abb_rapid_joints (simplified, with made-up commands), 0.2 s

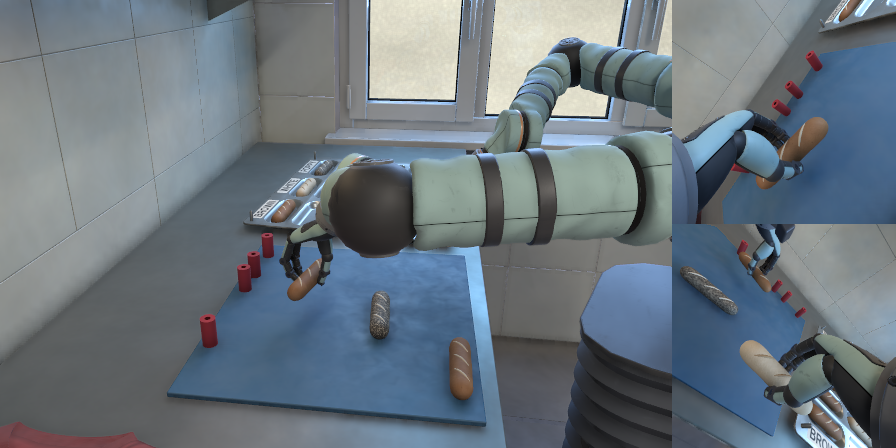R joints 96 57 -90 130 67 -80 111, 459 -70 858, 0 0 -100, 95 32 0, 25, tips 13 19 105, 18 57 105, 4 57 106. L joints 85 57 -80 101 70 -81 107, 602 173 828, 0 0 -100, -99 -17 0, 26, tips 13 -21 105, 18 -59 106, 3 -60 106. Torso joints 176. Base. Camera 103 847 1270, 51 -77 -39, -84 -55 -1
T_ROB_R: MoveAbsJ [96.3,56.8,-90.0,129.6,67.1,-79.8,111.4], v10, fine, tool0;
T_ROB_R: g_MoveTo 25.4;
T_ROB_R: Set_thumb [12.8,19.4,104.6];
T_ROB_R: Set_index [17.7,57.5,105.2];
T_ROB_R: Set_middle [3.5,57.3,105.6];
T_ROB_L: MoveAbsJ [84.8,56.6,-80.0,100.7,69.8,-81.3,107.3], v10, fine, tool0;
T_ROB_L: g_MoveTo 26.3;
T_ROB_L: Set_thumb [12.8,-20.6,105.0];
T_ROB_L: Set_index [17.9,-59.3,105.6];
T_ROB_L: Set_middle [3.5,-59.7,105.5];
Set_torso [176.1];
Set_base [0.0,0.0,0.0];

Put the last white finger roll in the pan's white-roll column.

T_ROB_R: g_MoveTo 10.3;
T_ROB_R: Set_thumb [12.9,22.0,104.3];
T_ROB_R: Set_index [17.7,56.1,104.9];
T_ROB_R: Set_middle [3.6,56.0,105.1];
T_ROB_L: MoveAbsJ [87.1,57.9,-78.9,101.8,73.6,-83.5,106.7], v150, fine, tool0;
T_ROB_L: g_MoveTo 11.3;
T_ROB_L: Set_thumb [12.8,-23.1,104.2];
T_ROB_L: Set_index [17.9,-57.3,105.3];
T_ROB_L: Set_middle [3.6,-58.5,105.3];
